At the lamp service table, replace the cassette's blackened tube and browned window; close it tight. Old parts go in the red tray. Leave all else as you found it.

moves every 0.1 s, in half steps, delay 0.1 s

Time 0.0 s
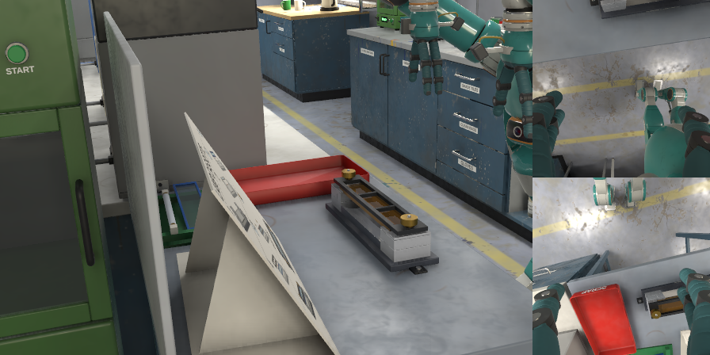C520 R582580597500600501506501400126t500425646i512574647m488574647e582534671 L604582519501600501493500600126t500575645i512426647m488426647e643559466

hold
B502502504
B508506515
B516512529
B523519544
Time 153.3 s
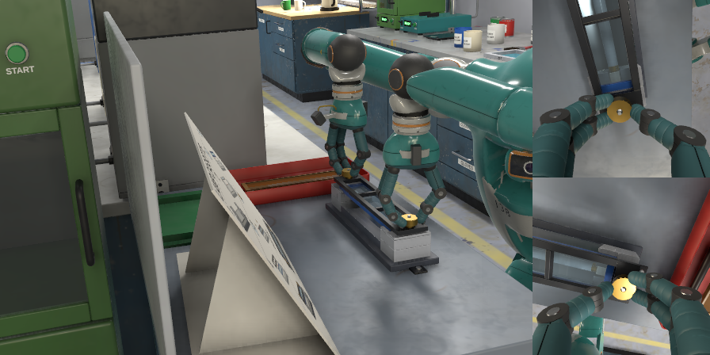C520 R539617570499600500449500586017t500483645i512516646m488518646e532564644 L557618505500600500600500501017t500517645i512484646m488484646e601570445

Rt500519492i500486495
R502498499t500521490i500484493m500481492
Rt500518492i500487495m500485494
R500498500t500506498i500495499m500495499
R498498501500494500500t500499500i500501500m500501500
R499496503500478500500t500498500i500502500m500502500
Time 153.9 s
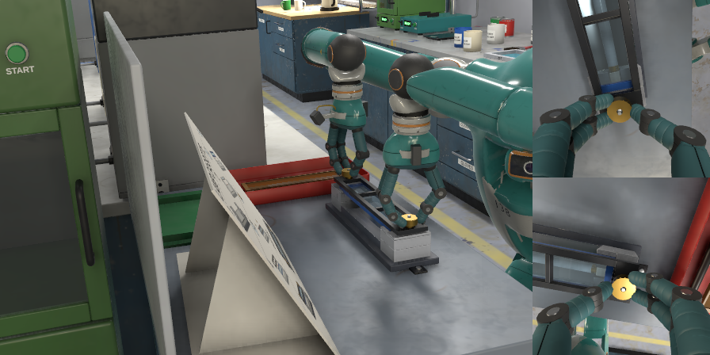C520 R539617570500600500451500587019t500482645i512516646m488519646e532564644 L557618505500600500600500501017t500517645i512484646m488484646e601570445

R501496502500456500500t500497500i500503500m500503500
R500496500500428500500i500503500m500503500
R500496500500408500500m500502500e503494501
R501498502501400502500t500499500i500502500
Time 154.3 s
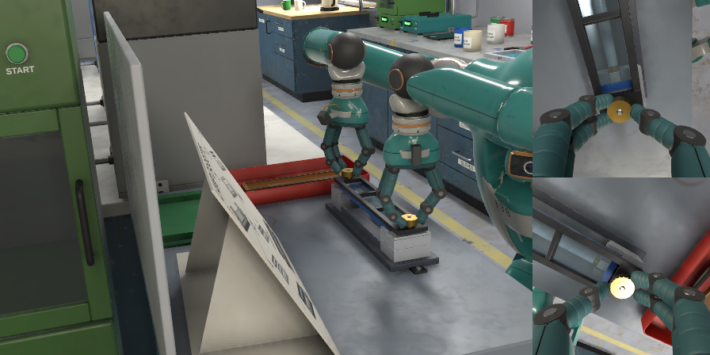C520 R539616570500600500421500561025t500479645i512519646m488522647e532564644 L557618505500600500600500501017t500517645i512484646m488484646e601570445

R501500502501398502500t500499500i500502500
R501504502500396500500t500499500
R501506502500404500500t500499500
R501502502500440500500t500499500i500501500
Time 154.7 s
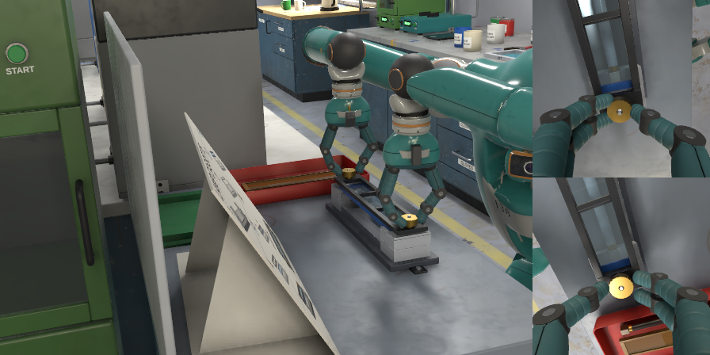C520 R539616570500600500400500491027t500477645i512521646m488522647e533564645 L557618505500600500600500501017t500517645i512484646m488484646e601570445

R500500500500476500500
hold
hold
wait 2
R500502500
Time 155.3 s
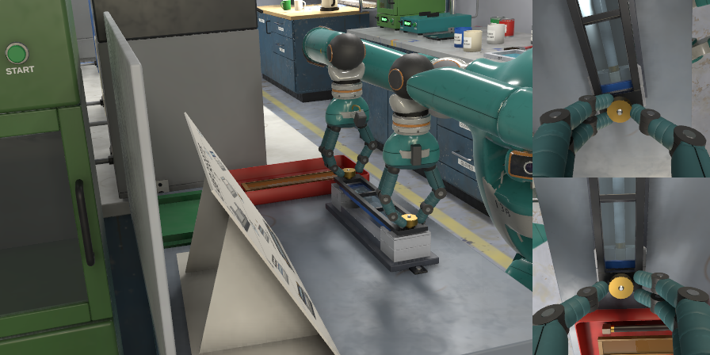C520 R539616570500600500404500472028t500477645i512522646m488522647e533564645 L557618505500600500600500501017t500517645i512484646m488484646e601570445

hold
hold
hold
R502500499500502500500t500505500i500495500m500495500
R504500498
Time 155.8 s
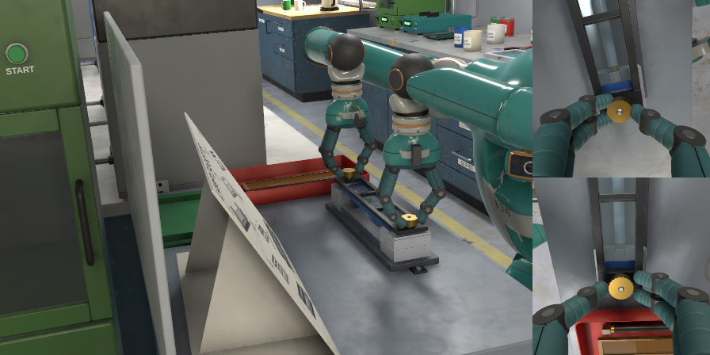C520 R539617570500600500404500473028t500477645i512522646m488522647e533564645 L557618505500600500600500501017t500517645i512484646m488484646e601570445

R502500499500502500500t500505500
R500500500500504500500t500499500i500495500m500498500
R500500500500508500500t500508497i500495498m500494498
R500500500500514500500t500517493i500489496m500487495
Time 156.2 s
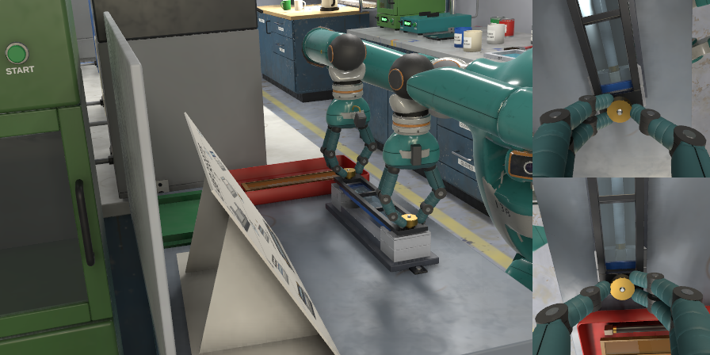C520 R539617570500600500403500475022t500479646i512517647m488519647e533564645 L557618505500600500600500501017t500517645i512484646m488484646e601570445

R502500499500528500500t500521491i500488495m500485494
R500500500500544500500i500488495m500485494
R500498500500552500500
R500498500500554500500t500518492
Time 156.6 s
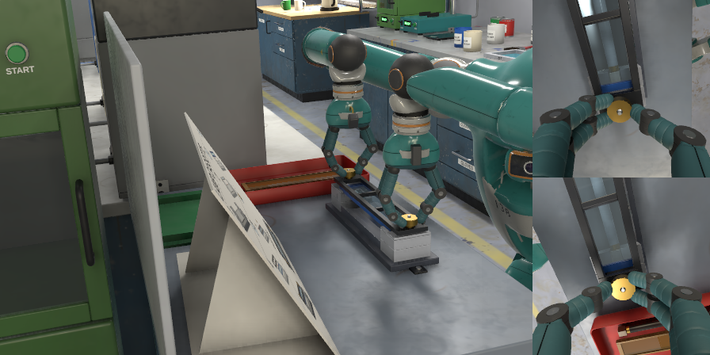C520 R539617570500600500400500499018t500482645i512516646m488518646e533564645 L557618505500600500600500501017t500517645i512484646m488484646e601570445

R500500500500554500500
R500498500500552500500
R500498500500532500500
R500498500500512500500
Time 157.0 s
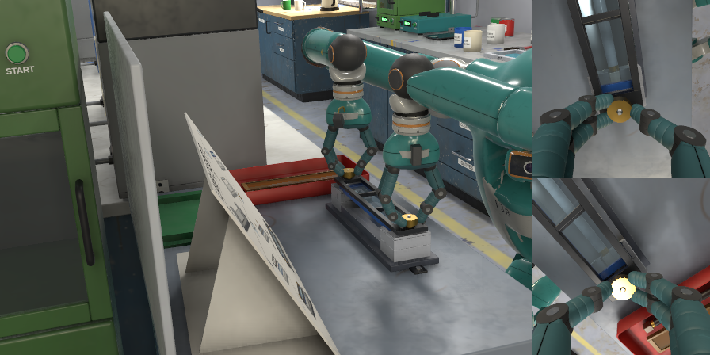C520 R539617570500600500407500536018t500482645i512516646m488518646e532564644 L557618505500600500600500501017t500517645i512484646m488484646e601570445

Rt500520492i500487495m500484494
Rt500522490i500485494m500482493
Rt500525488i500483493m500480492
Rt500526487i500482492m500479491
hold
Rt500525487
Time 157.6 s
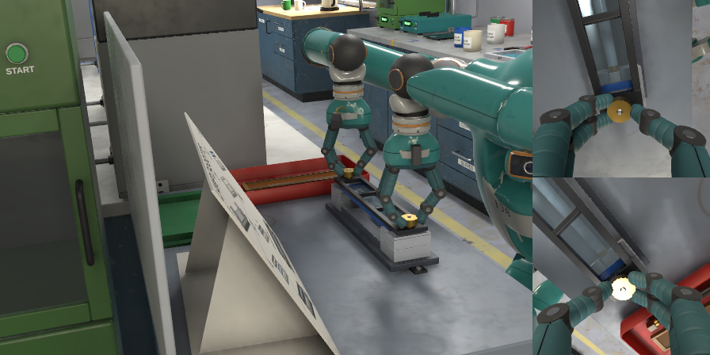C520 R539617570500600500407500538017t500483645i512515646m488518646e532564644 L557618505500600500600500501017t500517645i512484646m488484646e601570445

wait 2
R500496500500508500500
R500496500500516500500
R500498500500532500500
R499498498500546500500
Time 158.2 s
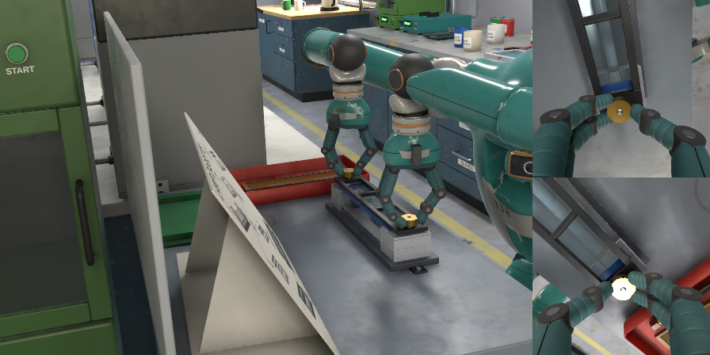C520 R539617570500600500411500545017t500483645i512515646m488518646e532565644 L557618505500600500600500501017t500517645i512484646m488484646e601570445

R499496498500554500500t500523489i500483493m500480492
R500496500499554498500t500517492i500488495m500484494
R500498500499554498500
R500498500500550500500
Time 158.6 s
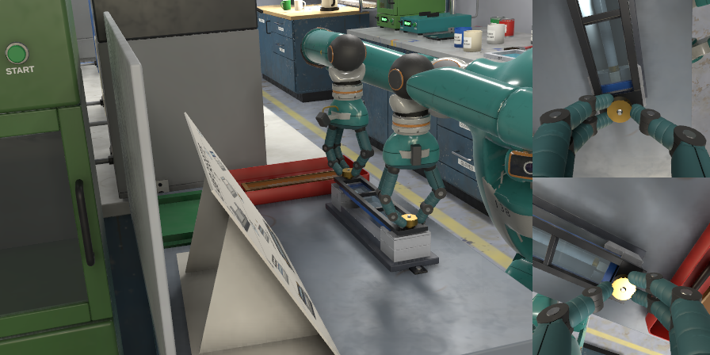C520 R539617570500600500435500576017t500483645i512516646m488518646e532565644 L557618505500600500600500501017t500517645i512484646m488484646e601570445

R500496500500532500500
hold
Rt500519492i500486495m500483494
Rt500522490i500484494m500481493
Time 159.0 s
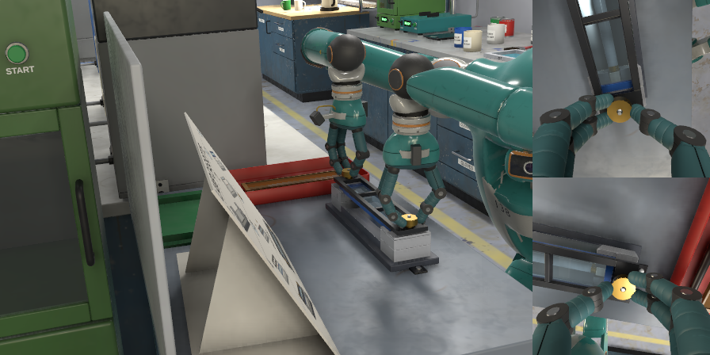C520 R539617570500600500450500587017t500483645i512516646m488518646e532565644 L557618505500600500600500501017t500517645i512484646m488484646e601570445

Rt500524488i500482492m500479491
Rt500525487i500481492m500478490
Rt500513495i500490497m500489496
R500498500t500499500i500500501m500500501
R498496501498488501500t500498500i500502500m500502500
R498496501500468500500t500497500i500503500m500503500
R501496502500442500500t500498499i500503499m500503499
R501496502500416500500t500498500
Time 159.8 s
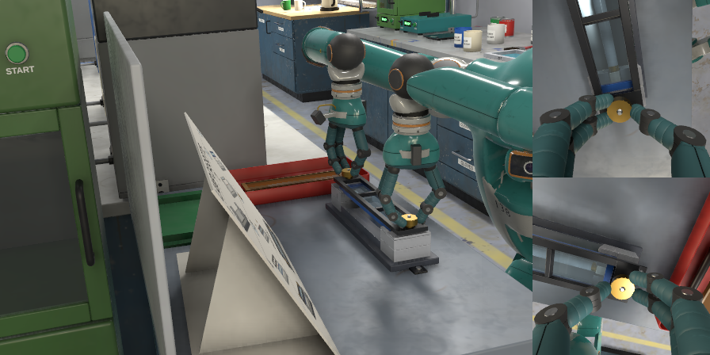C520 R539616570500600500441500581022t500480645i512517646m488520647e532564644 L557618505500600500600500501017t500517645i512484646m488484646e601570445

R501498502501400502500t500499500e503494501
R501502502501394502500t500499500i500502500m500501500
R501502502500394500500
R501504502500394500500t500499500
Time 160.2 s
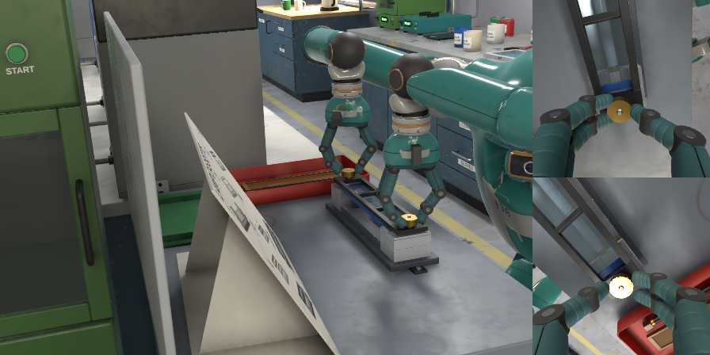C520 R539616570499600500403499525026t500478645i512520646m488522646e533564645 L557618504500600500600500501017t500517645i512484646m488484646e601570445

R500504500500418500500
R500502500500460500500
hold
Ri500501500
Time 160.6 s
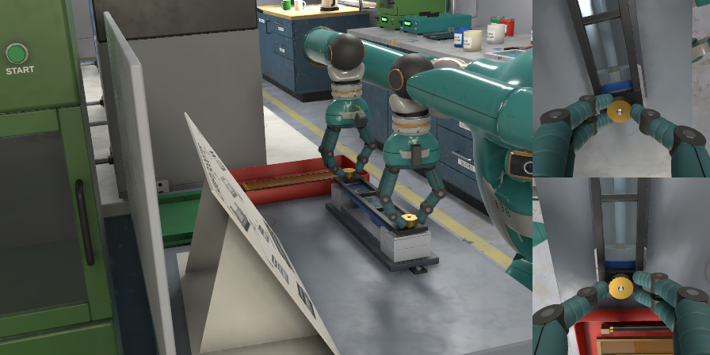C520 R539617570500600500405500470027t500477645i512521646m488522646e533564645 L557618505500600500600500501017t500517645i512484646m488484646e601570445

R500500500500500500500
hold
Ri500501501
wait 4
R502502499t500504501i500494500m500496501
R504502500501502502500
Rm500495500
R502500499500504500500t500501500m500497500
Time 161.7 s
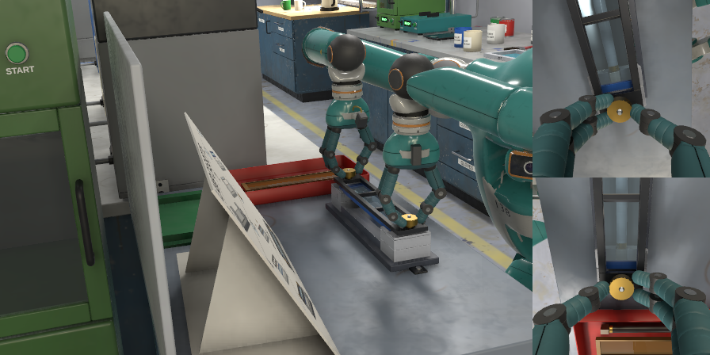C520 R539617570500600500405500470023t500479646i512519647m488520647e533564645 L557618505500600500600500501017t500517645i512484646m488484646e601570445

R500500500500512500500t500510496i500492497m500492497
R500500500500522500500t500520491i500485494m500485494
R500500500500536500500t500526486i500480491m500479491
R500498500500548500500t500523489i500484493m500482493
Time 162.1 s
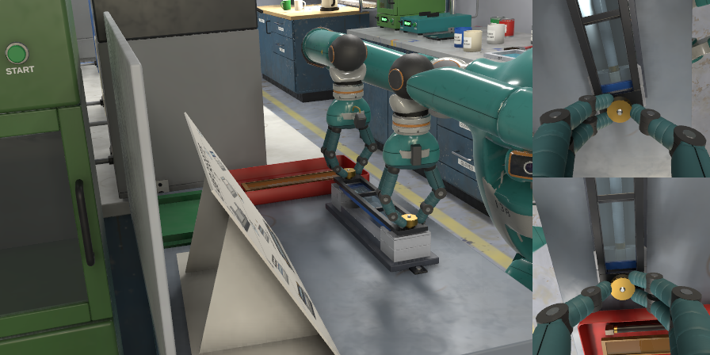C520 R539617570499600500402500478018t500482645i512516646m488518646e532564644 L557618505500600500600500501017t500517645i512484646m488484646e601570445

R500498500500552500500t500518492i500487495m500485495
R500498500500554500500
R500498500499554498500
R500498500499550498500
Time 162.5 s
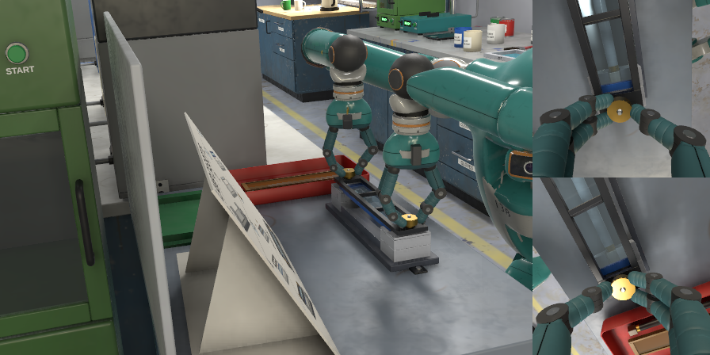C520 R539617570499600500401499515017t500482645i512516646m488517646e532565644 L557618505500600500600500501017t500517645i512484646m488484646e601570445

R500498500500532500500
hold
Rt500519492i500486495m500484494
Rt500522490i500484494m500482493
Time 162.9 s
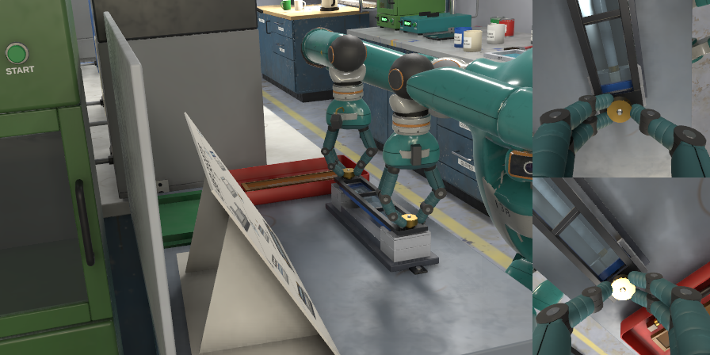C520 R539617570500600500408499538017t500482645i512516646m488517646e532565644 L557618505500600500600500501017t500517645i512484646m488484646e601570445

Rt500524488i500481492m500480491
Rt500526487m500479491
hold
R502496499
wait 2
R502496499498508501500
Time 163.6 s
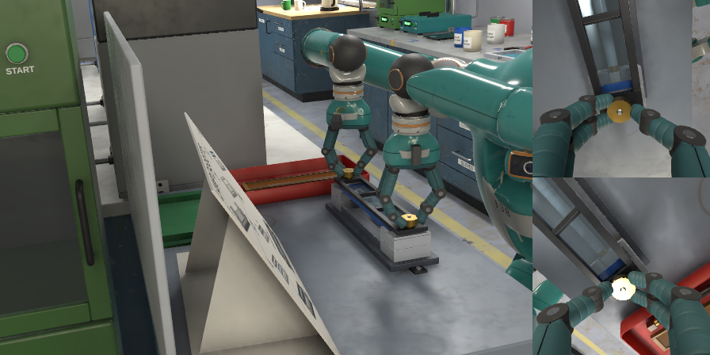C520 R539617570500600501408499538017t500483645i512515646m488517646e532565644 L557618505500600500600500501017t500517645i512484646m488484646e601570445

R500496500498518501500
R500496500500532500500
R500496500499546498500
R502496499499554498500t500523489i500482492m500481492
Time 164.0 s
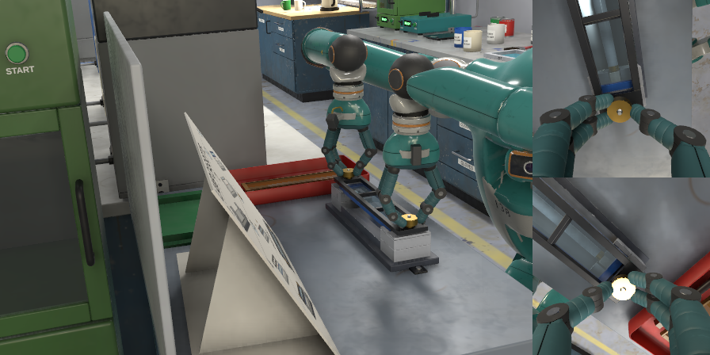C520 R539617570499600500415499553017t500483645i512516646m488517646e532564644 L557618505500600500600500501017t500517645i512484646m488484646e601570445

R502496499500556500500t500517493i500487495m500485495
R501496497500554500500t500519492i500485494m500484494
R502498499500550500500t500521490i500483493m500482492
R502498499499532498500t500524488i500481492m500479491
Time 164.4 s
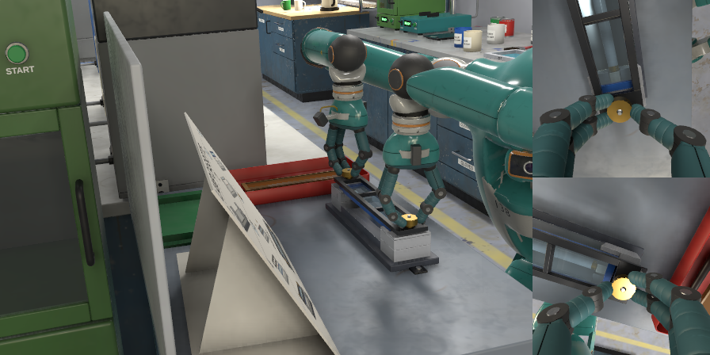C520 R539617570499600500443499582017t500483645i512516646m488518647e532565644 L557618505500600500600500501017t500517645i512484646m488484646e601570445

Rt500525488i500480492
hold
hold
R500496500500498500500t500513495i500490496m500489496
R500496500500494500500t500499500i500499500m500499500
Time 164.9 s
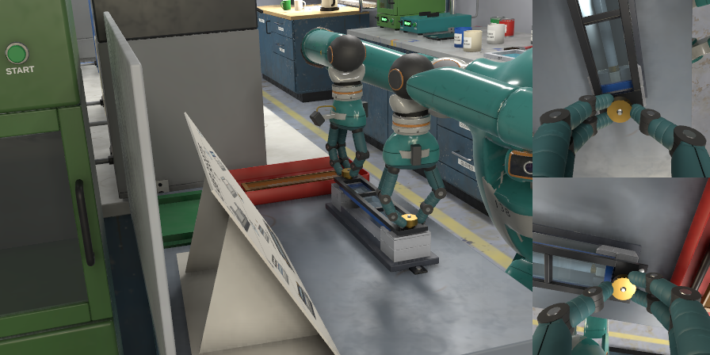C520 R539617570500600500451500587017t500483645i512516646m488517646e532564644 L557618505500600500600500501017t500517645i512484646m488484646e601570445

R500496500500476500500t500499500i500501500m500501500
R500494500500456500500t500498500i500503500m500503500
R500494500500432500500t500497499i500503499m500504499
R500496500500414500500e502496504
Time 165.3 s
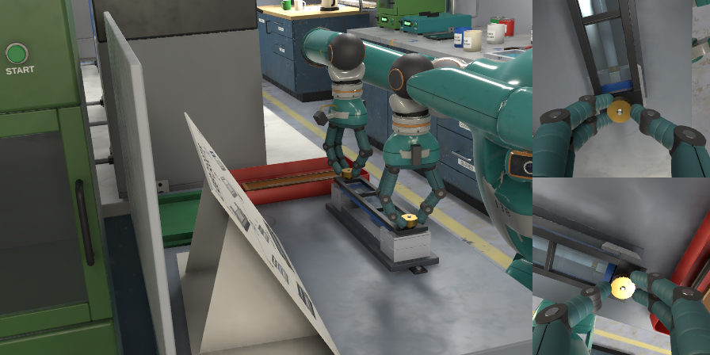C520 R539616570500600500433500574022t500480645i512519647m488520647e532565644 L557618505500600500600500501017t500517645i512484646m488484646e601570445

R501500502500408500500i500502500m500502500
R501502502501406502500t500499500i500503500
R501504502501404502500t500499501
R501504502500410500500t500499501
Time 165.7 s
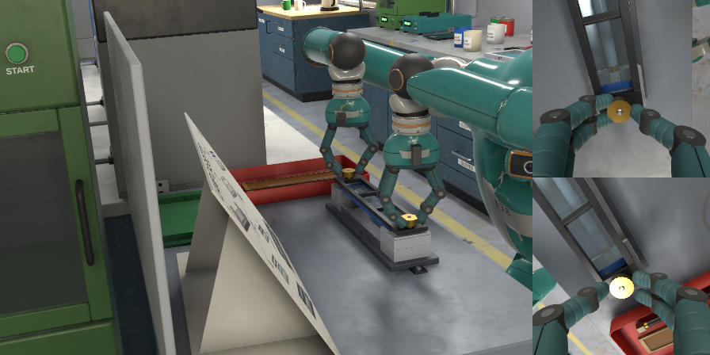C520 R539616570499600500401499515027t500478645i512521646m488523647e532564644 L557618505500600500600500501017t500517645i512484646m488484646e601570445

R501504502500444500500
R500500500500480500500t500499500
R500500500
hold
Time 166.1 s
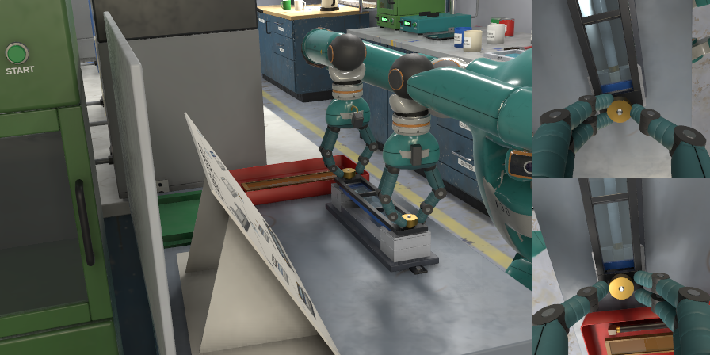C520 R539617570500600500402500481029t500477645i512522646m488523647e532565644 L557618505500600500600500501017t500517645i512484646m488484646e601570445

hold
hold
hold
R500502500
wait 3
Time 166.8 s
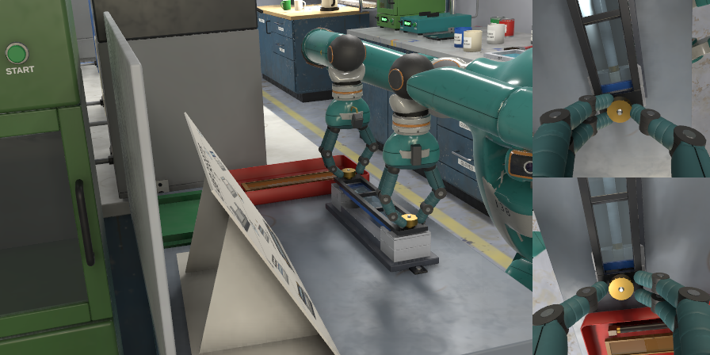C520 R539617570500600500402500481029t500476645i512522646m488523647e532565644 L557618505500600500600500501017t500517645i512484646m488484646e601570445

R502498499t500504500i500496500m500495500
R503498501500502500500
R503498501t500504500m500495500
R502498499500506500500t500504500i500496500m500495500
R500500500500520500500t500505500i500496500m500499500
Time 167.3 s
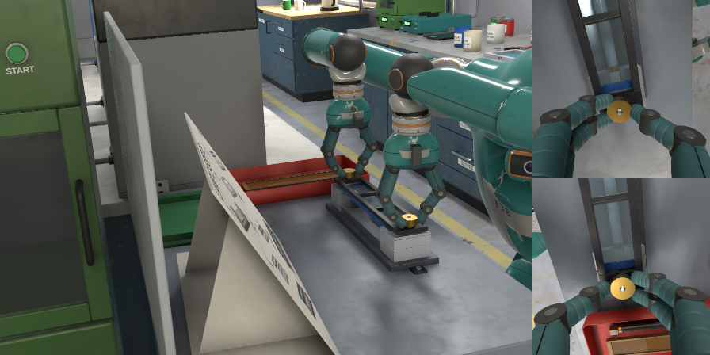C520 R539617570500600500402500483022t500480645i512519646m488519647e532565644 L557618505500600500600500501017t500517645i512484646m488484646e601570445

R500500500499534498500t500499500
R500500500499546498500t500509496i500495498m500491497
R500500500500552500500t500518492i500489496m500484494
R500500500500554500500t500521491i500487495m500481493
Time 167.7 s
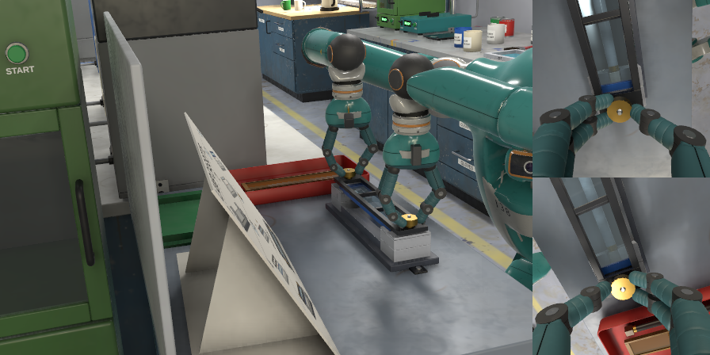C520 R539617570500600500400500510020t500481645i512516646m488519647e532565645 L557618504500600500600500501017t500517645i512484646m488484646e601570445

R501500502500550500500t500522490i500486494m500479492
R501500502500532500500t500524488i500484493m500477490
Rt500525488i500484493m500476490
hold
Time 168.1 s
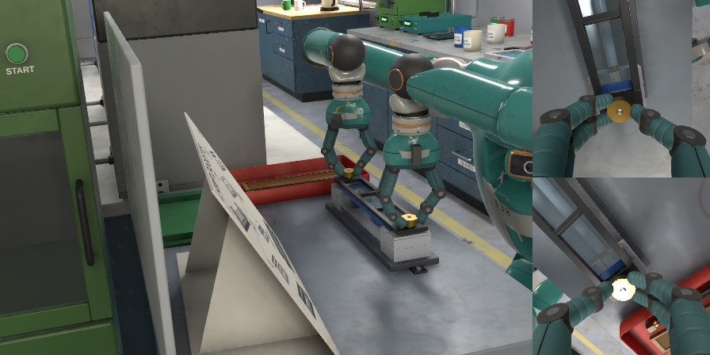C520 R539617570500600500407500537017t500483645i512515645m488519647e532565644 L557618504500600500600500501017t500517645i512484646m488484646e601570445

hold
R501498502t500513495i500492497m500488496
R499498503500496500500t500499500i500499500m500499500
R499498503500478500500t500498500i500501500m500501500
R501496502500454500500t500498500i500503500m500503500
R501496502501420502500t500498500i500503500m500504500
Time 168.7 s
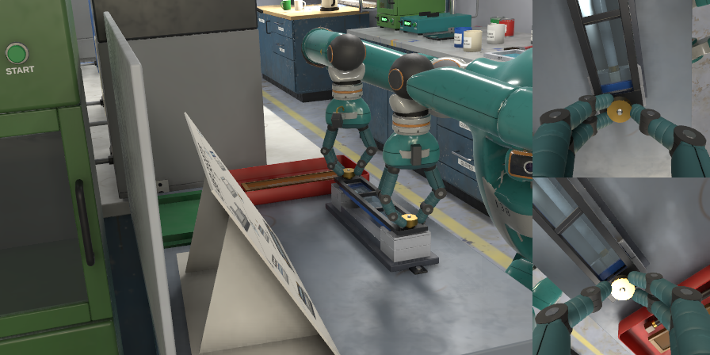C520 R539617570500600500405500532021t500480645i512516646m488519647e532565644 L557618505500600500600500501017t500517645i512484646m488484646e601570445

R501496502501394502500e501498502
R499498503500384500500
R498498501500380500500i500502500
R498500501501380502500i500502500
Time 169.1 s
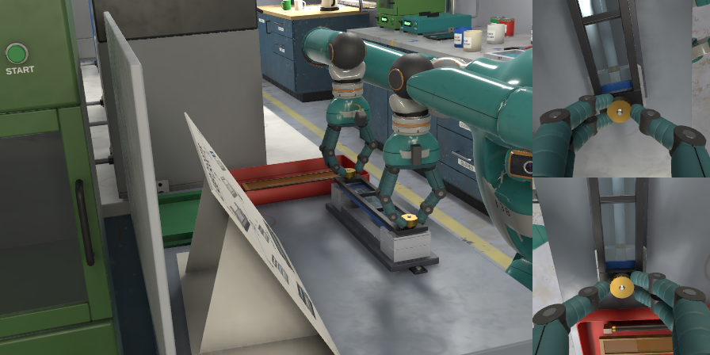C520 R539616570500600500407500463026t500478645i512519646m488523647e533564645 L557618504500600500600500501017t500517645i512484646m488484646e601570445

R500500500501380502500t500499500
R500500500500380500500e502496499
R498500501500380500500 Lt500476489i500523489m500519492
R498500501501380502500i500501501
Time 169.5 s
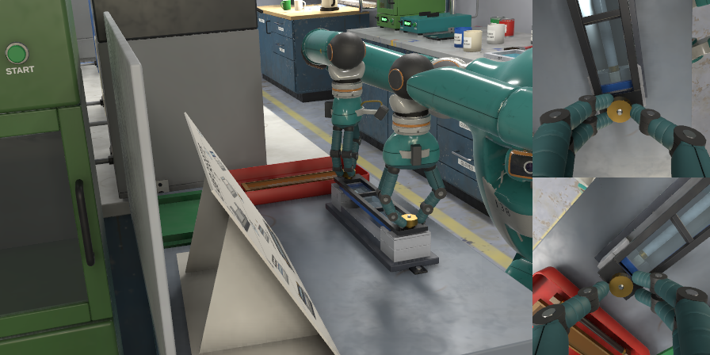C520 R539616570500600500469500405027t500477645i512520646m488523647e532565645 L557618505500600500600500501017t500517645i512484646m488484646e601570445

R500500500501378502500
R499500498500378500500i500501500m500499499
R500500500500380500500t500499500i500501500
R500500500501380502500
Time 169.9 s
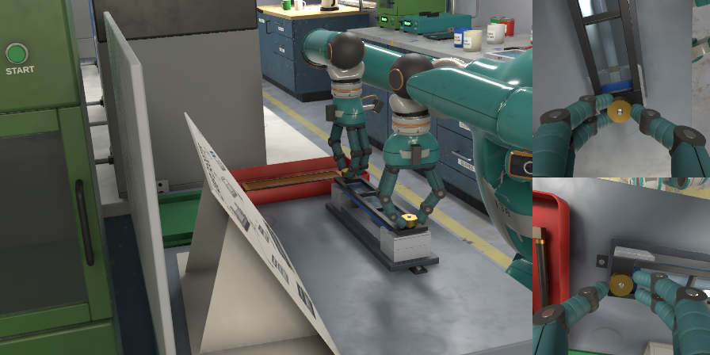C520 R539616570500600500555500416028t500477645i512521647m488523647e532566644 L557618504500600500600500501017t500518645i512484646m488485646e601570445

R500500500501380502500
R499500498500380500500
R499500498500380500500
R502500499501380502500e497504497
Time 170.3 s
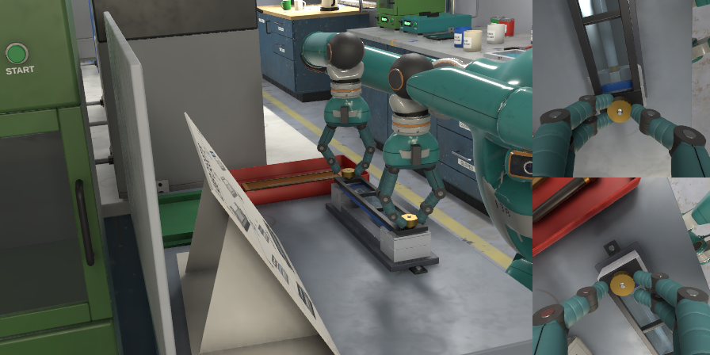C520 R538616570500600500599500489029t500476645i512522646m488522646e531568644 L557618504500600500600500501017t500518645i512484646m488485646e601570445

R502500499501380502500
R500500500500380500500
R500502500500380500500
R502504499499378503500
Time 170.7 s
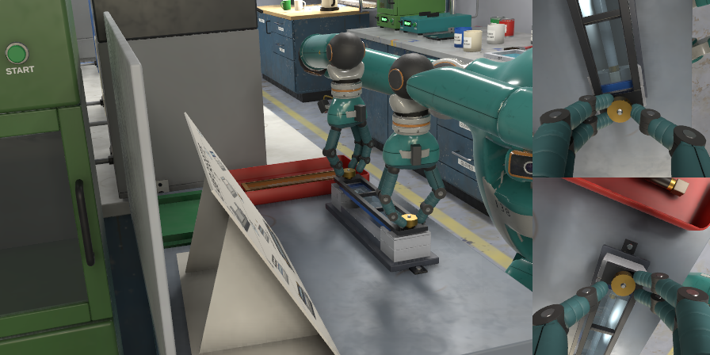C520 R539616570500600500572500570029t500476645i512522646m488522646e530569643 L557618504500600500600500501017t500518645i512484646m488485646e601570445

R502504499501386502500e496510500
R502502499500428500500
hold
hold
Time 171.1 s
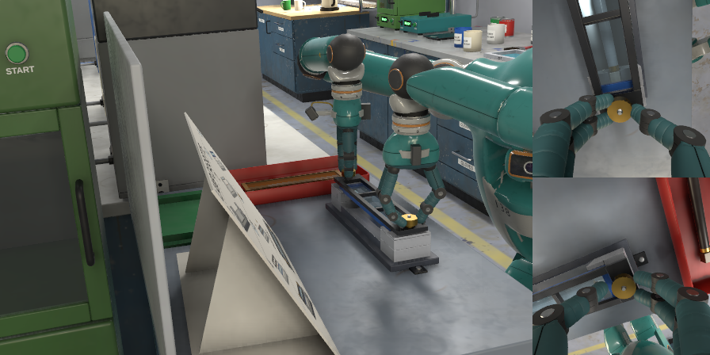C520 R539617570500600500505500600029t500476645i512522646m488522646e530571643 L557618504500600500600500501017t500518645i512484646m488485646e601570445

hold
R499500503t500505500i500495500m500496500
R500502504502502499500
Rt500505500m500496500
